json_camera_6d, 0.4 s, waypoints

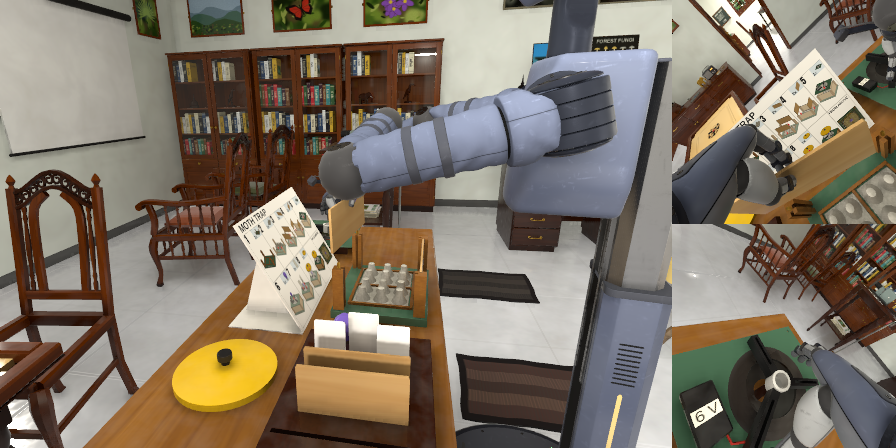R -22 -14 1452, 2 96 29, -32 -27 91, 96, tips 15 -32 111, 21 125 111, 4 125 113, -12 126 109, -30 121 88. L 29 -58 1014, 3 95 30, 94 7 -33, 2, tips 16 -37 124, 24 -53 125, 7 -54 125, -10 -43 56, -22 -42 51. Base. Camera 501, -2 -95 -30
{"right": {"position": [-0.022, -0.014, 1.452], "rotation": [-0.947, 0.116, -0.301, -0.321, -0.269, 0.908], "gripper": 0.096, "thumb": [0.015, -0.032, 0.111], "index": [0.021, 0.125, 0.111], "middle": [0.004, 0.125, 0.113], "ring": [-0.012, 0.126, 0.109], "little": [-0.030, 0.121, 0.088]}, "left": {"position": [0.029, -0.058, 1.014], "rotation": [0.336, -0.290, 0.896, 0.941, 0.072, -0.329], "gripper": 0.002, "thumb": [0.016, -0.037, 0.124], "index": [0.024, -0.053, 0.125], "middle": [0.007, -0.054, 0.125], "ring": [-0.010, -0.043, 0.056], "little": [-0.022, -0.042, 0.051]}, "base": [0.000, 0.000, 0.000]}

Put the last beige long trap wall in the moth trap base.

{"right": {"position": [-0.022, -0.014, 1.451], "rotation": [-0.947, 0.116, -0.301, -0.321, -0.269, 0.908], "gripper": 0.096, "thumb": [0.015, -0.032, 0.110], "index": [0.021, 0.125, 0.111], "middle": [0.004, 0.126, 0.113], "ring": [-0.012, 0.126, 0.109], "little": [-0.029, 0.121, 0.088]}, "left": {"position": [0.031, -0.040, 1.060], "rotation": [0.232, -0.298, 0.926, 0.972, 0.043, -0.230], "gripper": 0.000, "thumb": [0.017, -0.049, 0.120], "index": [0.023, -0.047, 0.124], "middle": [0.006, -0.049, 0.122], "ring": [-0.010, -0.042, 0.056], "little": [-0.021, -0.042, 0.051]}, "base": [0.000, 0.000, 0.000]}
